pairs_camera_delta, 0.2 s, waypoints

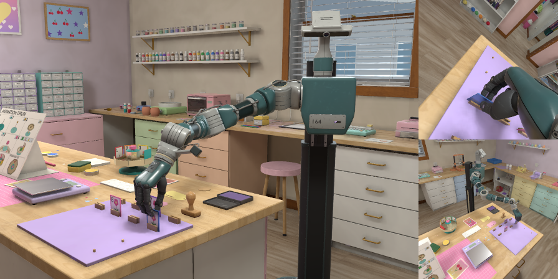R -157 198 1208, 0 99 16, -68 12 -72, 6, tips 15 36 124, 24 58 125, 7 56 125, -10 41 66, -21 39 60. Base. Camera 459, 0 -99 -16

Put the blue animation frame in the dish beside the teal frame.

position x=+0 y=-1 z=+0 rotation rx=+0.0 ry=+0.5 rz=+0.0 grip=-6 thumb thumb_x=+0 thumb_y=+4 thumb_z=+0 index index_x=+0 index_y=-5 index_z=+0 middle middle_x=+0 middle_y=-5 middle_z=+0 ring ring_x=+0 ring_y=+0 ring_z=-1 little little_x=-1 little_y=+0 little_z=+0 | base forward=+0 left=+0 turn_left=+0.0
